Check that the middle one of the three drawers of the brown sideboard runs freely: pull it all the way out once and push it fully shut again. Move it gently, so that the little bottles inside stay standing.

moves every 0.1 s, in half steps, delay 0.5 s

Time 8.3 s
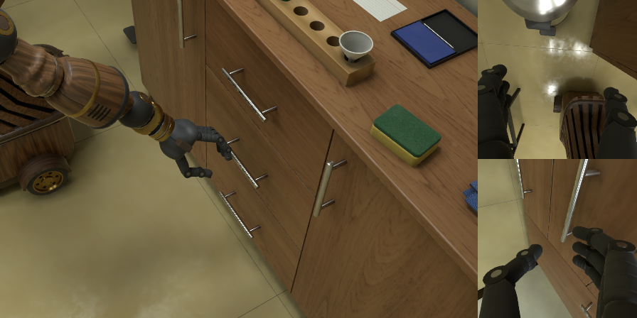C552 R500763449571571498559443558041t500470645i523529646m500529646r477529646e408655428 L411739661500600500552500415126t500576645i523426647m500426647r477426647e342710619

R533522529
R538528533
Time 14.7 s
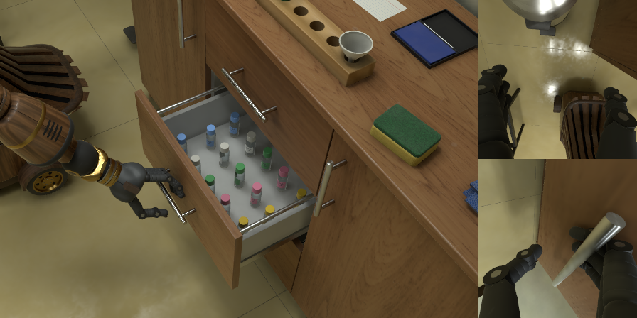C552 R477782437577564497551442563041t500470645i523526646m500528647r477530647e387672436 L411739661500600500552500415126t500576645i523426647m500426647r477426647e342710619

R567496542503502503500
R563494541503502503500m500503500
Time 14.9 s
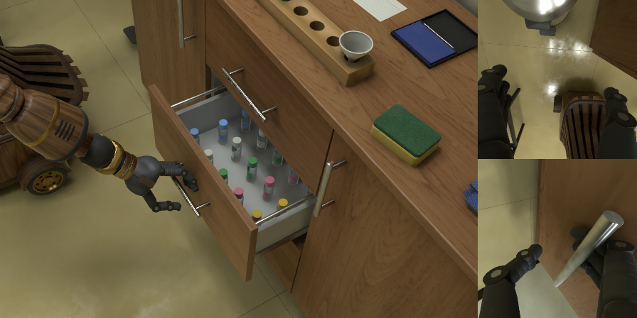C552 R485782442576565498552441562042t500470645i523527646m500530647r477530647e391675437 L411739661500600500552500415126t500576645i523426647m500426647r477426647e342710619

R558494538503502505500
R553494534m500501500
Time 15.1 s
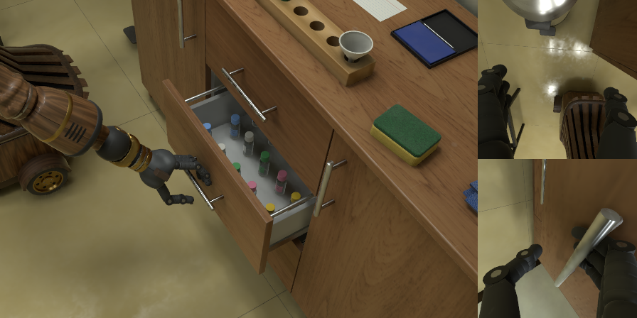C552 R492782446575567497554442561043t500470645i523527646m500530647r477530647e394677439 L411739661500600500552500415126t500576645i523426647m500426647r477426647e342710619

R545496529503502503500
R538496525i500509500m500500499
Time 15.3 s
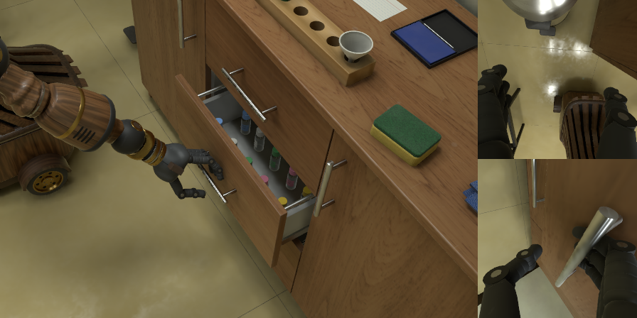C552 R499782450574568498555442560045t500470645i523530647m500532647r477530647e398680442 L411739661500600500552500415126t500576645i523426647m500426647r477426647e342710619

R533496522502502501500i500508500m500499500
R528496519m500499500
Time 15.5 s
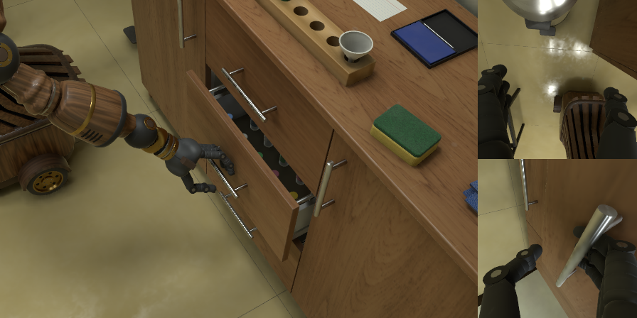C552 R504782454572569498556443560045t500470645i523530647m500532647r477530647e401683445 L411739661500600500552500415126t500576645i523426647m500426647r477426647e342710619

R525496516m500499500
R523496515i500508500m500498500
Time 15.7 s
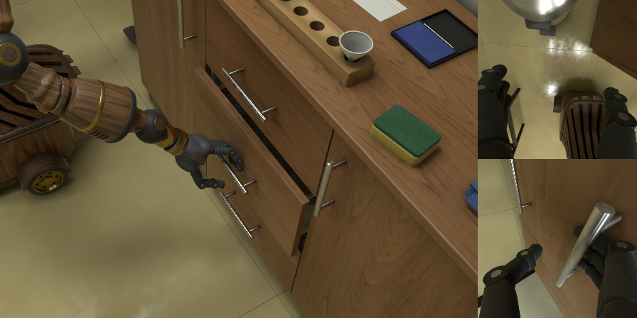C552 R509782457572570498557443559045t500470645i523530647m500532647r477530647e404685447 L411739661500600500552500415126t500576645i523426647m500426647r477426647e342710619

R520496513
hold
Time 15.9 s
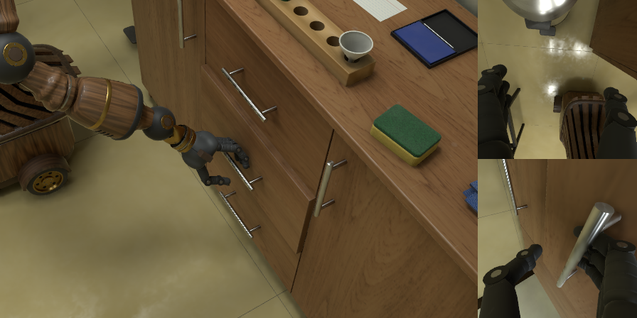C552 R512782458571570499557443559044t500470645i523530647m500531647r477530647e405686449 L411739661500600500552500415126t500576645i523426647m500426647r477426647e342710619

Ri500513502
R515498510
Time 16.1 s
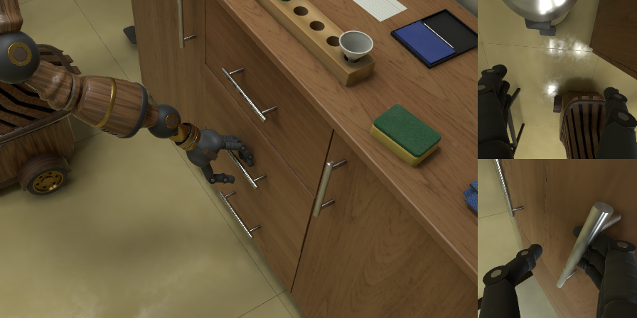C552 R514782460571570499557443559043t500470645i523529647m500531647r477530647e406687450 L411739661500600500552500415126t500576645i523426647m500426647r477426647e342710619

R515498508t500498500i500517502m500505500r500502500
R502496501t500489500i500527500m500515500r500511500
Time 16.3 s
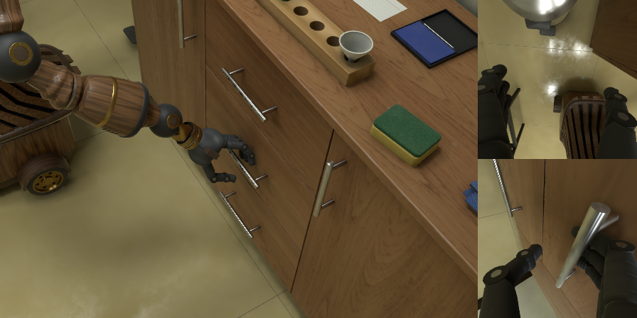C552 R514782460572570499557442559040t500470645i523526646m500527646r477530647e407687451 L411739661500600500552500415126t500576645i523426647m500426647r477426647e342710619

R490490494t500481500i500536499m500525500r500519500
R488470493i500539496m500527499
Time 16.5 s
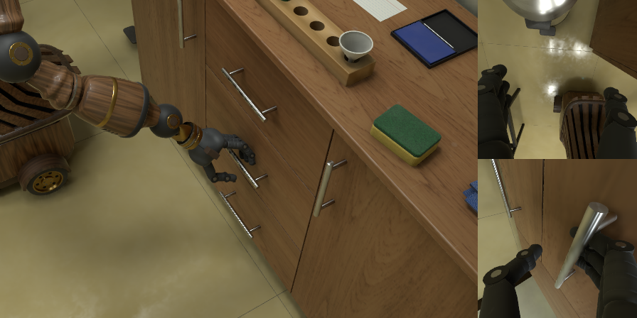C552 R514782460572570500557442559040t500470645i523525646m500527646r477529647e407687451 L411739661500600500552500415126t500576645i523426647m500426647r477426647e342710619

R495450497i500534495m500516499
R496442499i500528495m500510499
R488442495m500505499r500501500
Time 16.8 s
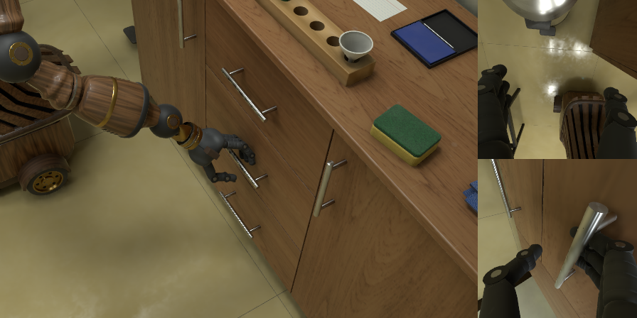C552 R514782460572570500557442559042t500469645i523527646m500528646r477530647e406687450 L411739661500600500552500415126t500576645i523426647m500426647r477426647e342710619

R471452483m500499500
R453466473i500513497m500494501
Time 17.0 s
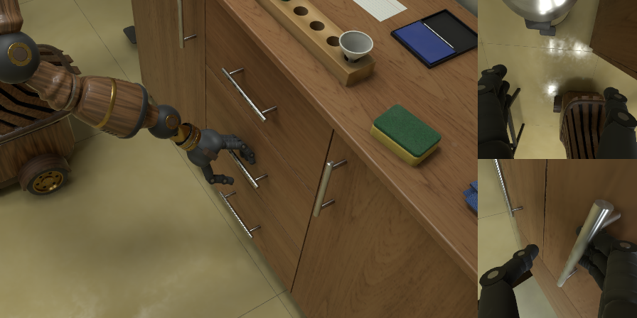C552 R512781458571570499557443558067t500458645i523541647m500543647r477542647e405684447 L411739661500600500552500415126t500576645i523426647m500426647r477426647e342710619

R436480461i500493502m500494501
R428490455i500481504
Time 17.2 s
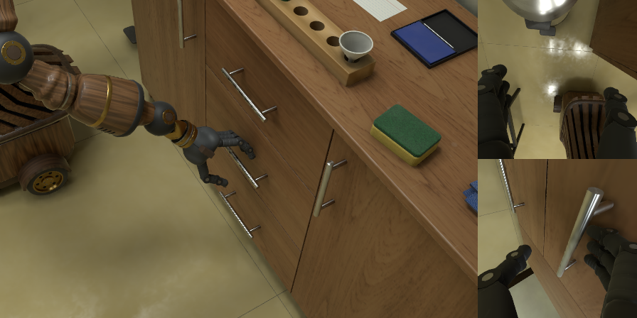C552 R511775457571570498558443559082t500452645i523550646m500551646r477547647e405678442 L411739661500600500552500415126t500576645i523426647m500426647r477426647e342710619

R431496459i500481504
R443498466i500487502
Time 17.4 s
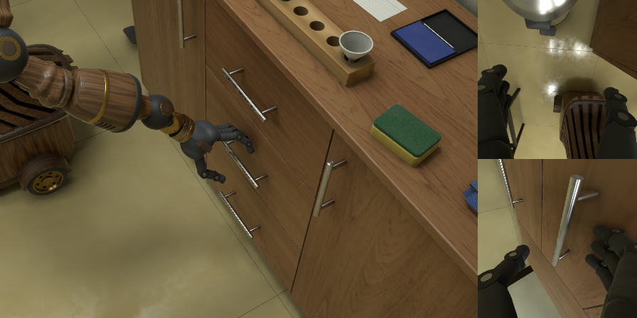C552 R509769456571570499557443559086t500451645i523562644m500555646r477548647e405670436 L411739661500600500552500415126t500576645i523426647m500426647r477426647e342710619

R458500474m500499500
R473500483
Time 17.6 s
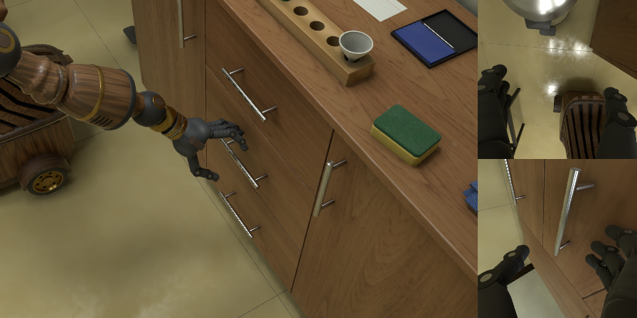C552 R503766453571570498558443558083t500451645i523570642m500551646r477548647e405662431 L411739661500600500552500415126t500576645i523426647m500426647r477426647e342710619

R485500492
hold
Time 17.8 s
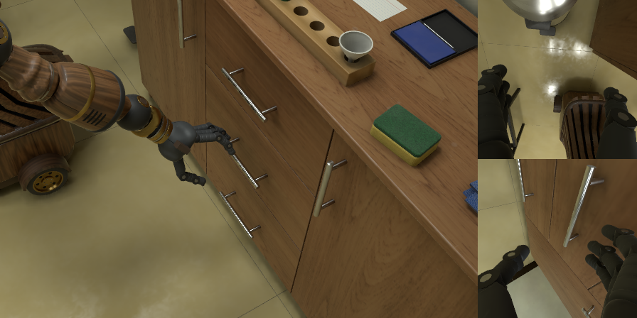C552 R494766448571570498558443558081t500451645i523557646m500549647r477548647e404656428 L411739661500600500552500415126t500576645i523426647m500426647r477426647e342710619

hold
hold
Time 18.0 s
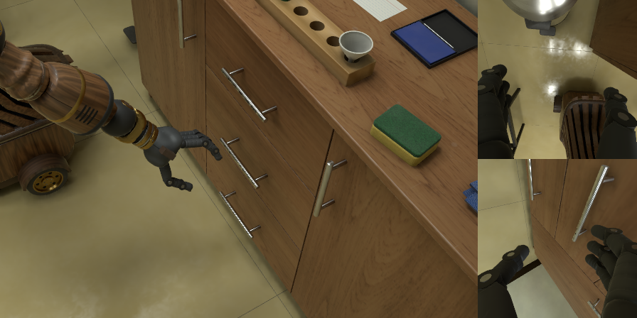C552 R489765445571570498558443558081t500451645i523550647m500549647r477548647e404652426 L411739661500600500552500415126t500576645i523426647m500426647r477426647e342710619

hold
hold
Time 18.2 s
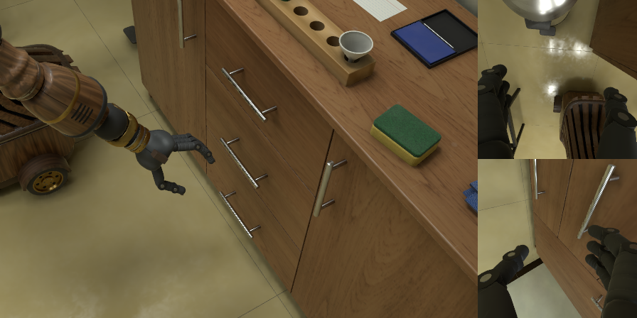C552 R486765443571570498558443558081t500450645i523549647m500549647r477548647e404651426 L411739661500600500552500415126t500576645i523426647m500426647r477426647e342710619

hold
hold
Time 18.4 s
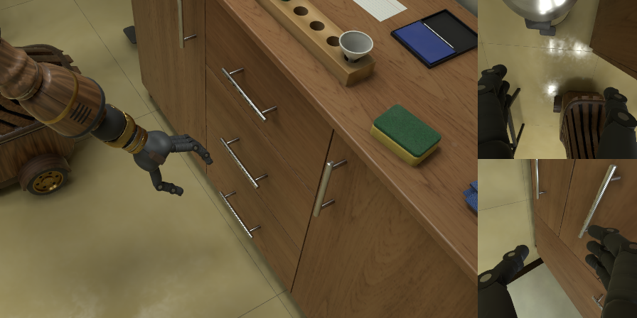C552 R486765443571570498558442558080t500451645i523549647m500548647r477548647e404651426 L411739661500600500552500415126t500576645i523426647m500426647r477426647e342710619

hold
hold
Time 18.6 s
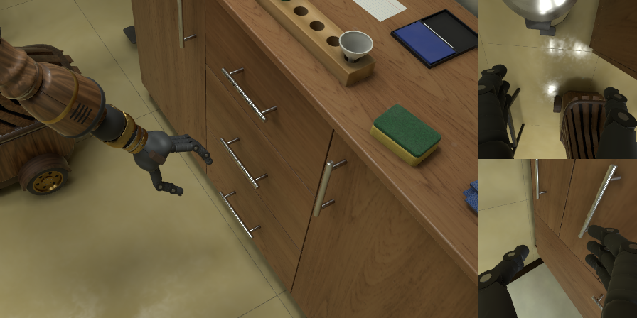C552 R486765443571570498558443558080t500451645i523549647m500548647r477548647e404651426 L411739661500600500552500415126t500576645i523426647m500426647r477426647e342710619

hold
hold
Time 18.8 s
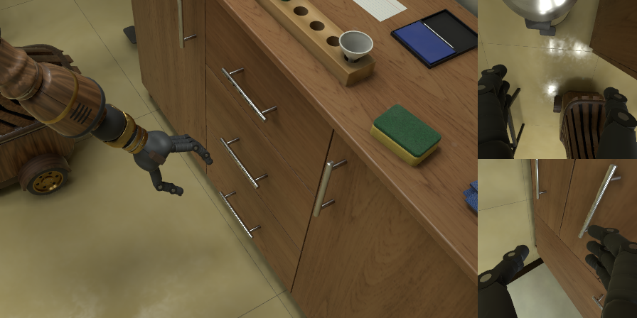C552 R486765443571570498558443558080t500451645i523549647m500548647r477548647e404651426 L411739661500600500552500415126t500576645i523426647m500426647r477426647e342710619

hold
hold
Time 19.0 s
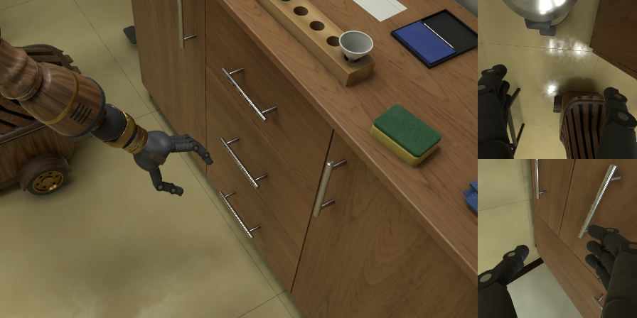C552 R486765443571570498558443558080t500451645i523549647m500548647r477548647e404651426 L411739661500600500552500415126t500576645i523426647m500426647r477426647e342710619

done
